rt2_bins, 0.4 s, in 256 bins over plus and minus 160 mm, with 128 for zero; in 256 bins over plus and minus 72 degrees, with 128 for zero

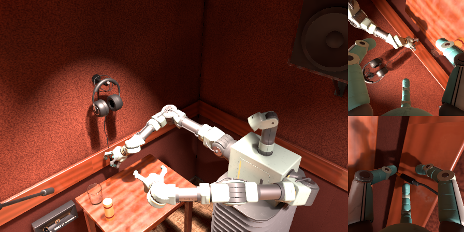R 395 -767 118, 24 -67 -70, -26 -74 62, 42, tips 0 -29 146, 25 14 146, -25 15 146. L 469 -300 353, -44 -76 -47, 23 41 -88, 122, tips 0 69 146, 60 -35 146, -60 -34 146. Camera 1081 485 1333, -58 -60 -55, -72 70 0

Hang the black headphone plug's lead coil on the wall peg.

0 128 128 128 128 128 128 182 128 130 128 127 128 128 130 127 128 128 128 128 128 128 128 35 128 128 128 128 128 128 128 128 128
